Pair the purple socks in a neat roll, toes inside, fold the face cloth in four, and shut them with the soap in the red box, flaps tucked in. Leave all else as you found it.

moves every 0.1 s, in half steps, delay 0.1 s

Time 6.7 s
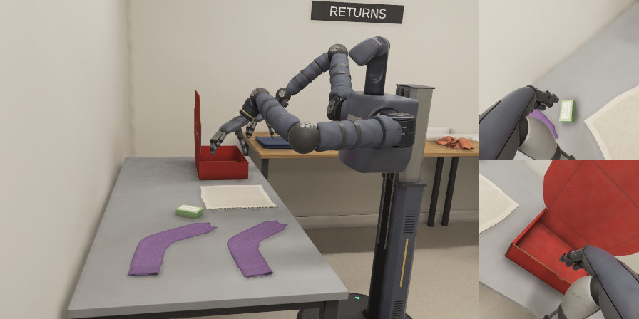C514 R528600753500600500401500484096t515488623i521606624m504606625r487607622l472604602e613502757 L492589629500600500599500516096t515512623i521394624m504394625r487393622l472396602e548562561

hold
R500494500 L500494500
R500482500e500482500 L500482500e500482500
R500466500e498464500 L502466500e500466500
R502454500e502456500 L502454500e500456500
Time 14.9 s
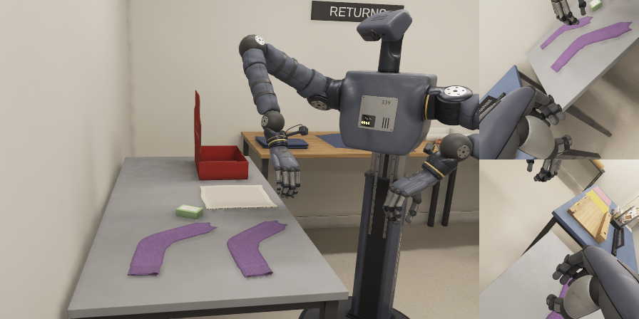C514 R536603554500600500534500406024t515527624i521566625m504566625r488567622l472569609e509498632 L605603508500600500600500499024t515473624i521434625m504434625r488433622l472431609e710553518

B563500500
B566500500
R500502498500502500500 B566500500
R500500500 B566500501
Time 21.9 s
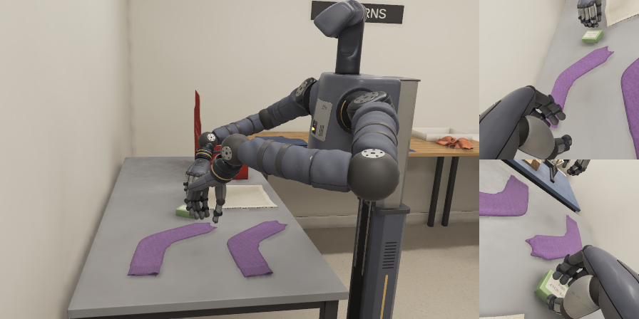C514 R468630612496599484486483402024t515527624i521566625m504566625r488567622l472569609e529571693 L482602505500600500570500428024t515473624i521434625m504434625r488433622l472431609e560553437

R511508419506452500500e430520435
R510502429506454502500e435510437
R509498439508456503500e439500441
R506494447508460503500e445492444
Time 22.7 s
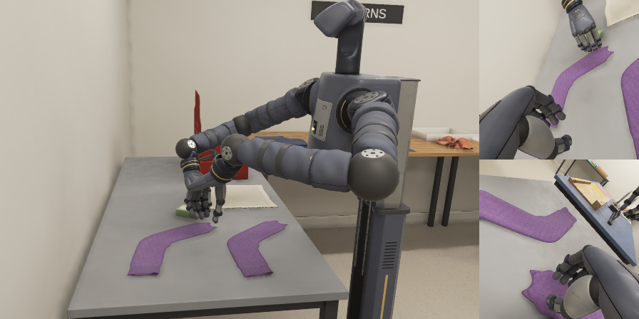C514 R471631584502600495546494411024t515527624i521566625m504566625r488567622l472569609e502573667 L482603505500600500570500428024t515473624i521434625m504434625r488433622l472431609e560553437

R501494486504484504500e482490477
R499498492504490502500
R500498496502496500500
hold
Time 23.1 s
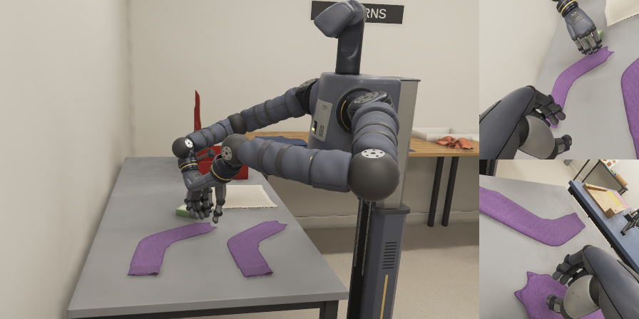C514 R471630581500600500559500419024t515527624i521566625m504566625r488567622l472569609e498571662 L482603505500600500570500428024t515473624i521434625m504434625r488433622l472431609e560553437

hold
L466520503500514500500
L432542506500528500500
L418550509500534500500
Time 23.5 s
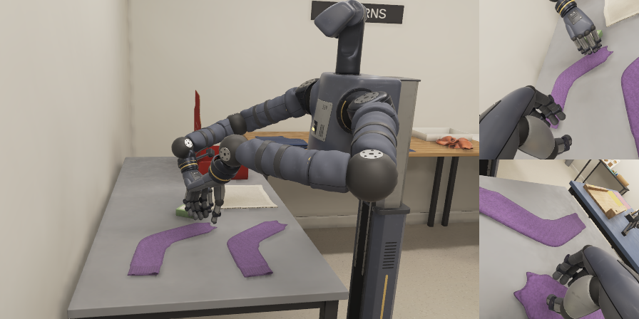C514 R472629580500600500559500419024t515527624i521566625m504566625r488567622l472569609e498571661 L479604505500600500567500425024t515473624i521434625m504434625r488433622l472431609e557554438

L418548509500534500500
L422548508500534500500
L424546508498532502500
L422548506498532502500
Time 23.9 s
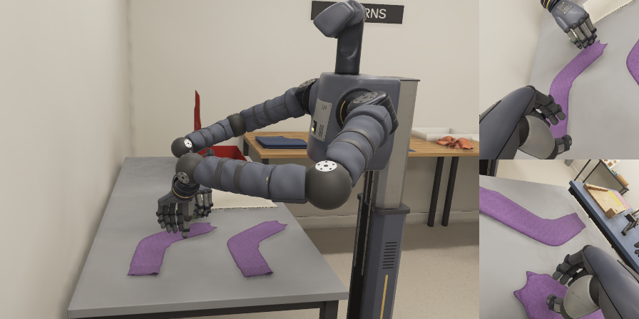C514 R471630580500600500559500419024t515527624i521566625m504566625r488567622l472569609e498571662 L462615507501600501545500411024t515473624i521434625m504434625r488433622l472431609e540563449

L422548506500532502500
L430542506500528500500
L440536505498524500500
L452528502498522502500
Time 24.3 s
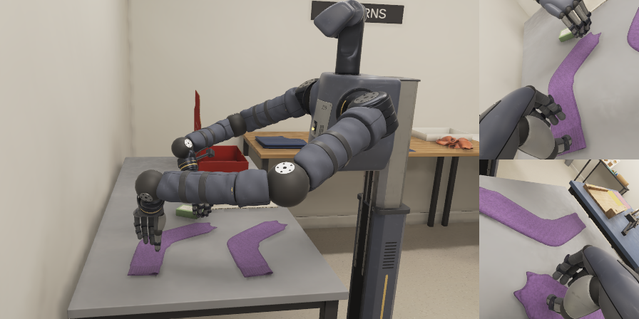C514 R471630580500600500559500419024t515527624i521566625m504566625r488567622l472569609e498571662 L445626509501600501523501403024t515473624i521434625m504434625r488433622l472431609e523567467

L474516500
hold
hold
hold
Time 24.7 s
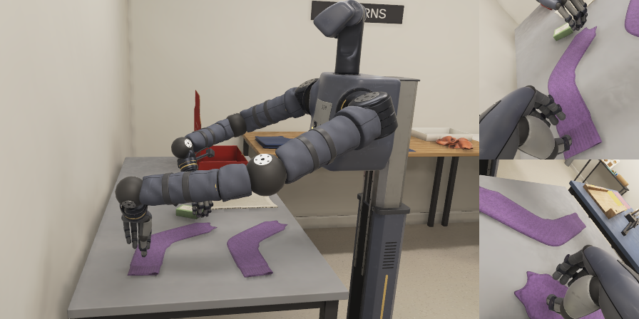C514 R471630580500600500559500419024t515527624i521566625m504566625r488567622l472569609e498571662 L439629510500600500513500401024t515473624i521434625m504434625r488433622l472431609e514567479

hold
R500506500 L500508500
R500536502 L500536500
R500564502 L498564500
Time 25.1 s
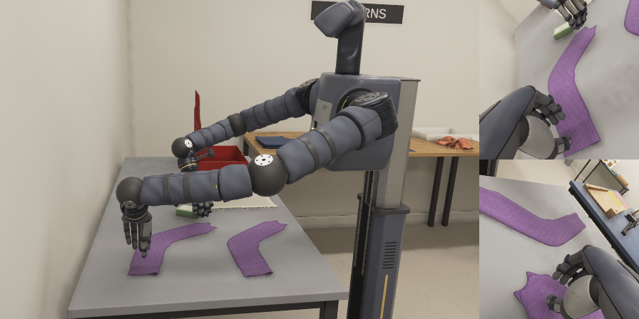C514 R471630580500600500559500419024t515527624i521566625m504566625r488567622l472569609e498571661 L439630510500600500513500401024t515473624i521434625m504434625r488433622l472431609e515567479

R498560500 L498562502
R498540500 L500542502
R500518500 L500518500
R502506500
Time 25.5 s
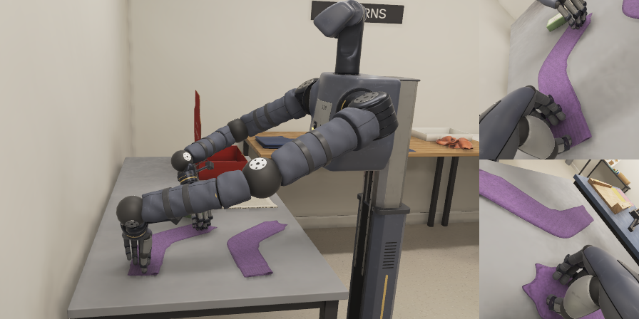C514 R471642580501600500559500419023t515528624i521566625m504566625r488567622l472569609e499576659 L438642510500600500513500401024t515473624i521434625m504434625r488433622l472431609e513571487

hold
hold
hold
Lm500499501
